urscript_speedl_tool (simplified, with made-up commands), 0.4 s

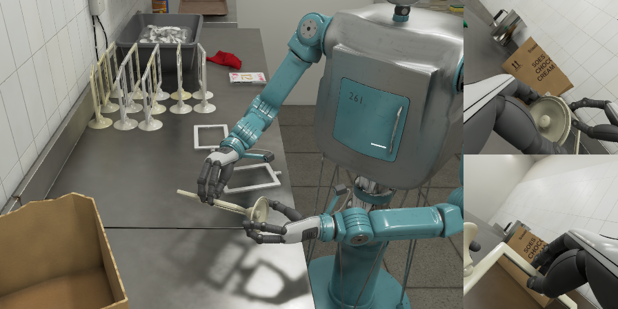R -43 632 835, -27 70 -66, -44 -70 -56, 9, tips 16 34 124, 25 57 126, 6 58 125. L 71 658 807, -84 -2 54, 54 0 84, 81, tips 16 3 124, 21 -98 127, 4 -89 125. Camera 767, 1 52 85, 100 -1 0

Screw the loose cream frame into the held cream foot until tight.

right: speedl(in_tool([0.017, 0.055, -0.055, 0.00, -0.12, -0.14]), a=5)
right: rq_move(255)
right: set_thumb([0.000, 0.000, 0.000])
right: set_index([0.000, 0.000, 0.000])
right: set_middle([0.000, 0.000, 0.000])
left: speedl(in_tool([0.058, 0.000, 0.001, 0.00, 0.18, 0.01]), a=5)
left: rq_move(80)
left: set_thumb([-0.004, -0.001, 0.000])
left: set_index([0.000, 0.000, 0.000])
left: set_middle([0.002, -0.004, 0.001])
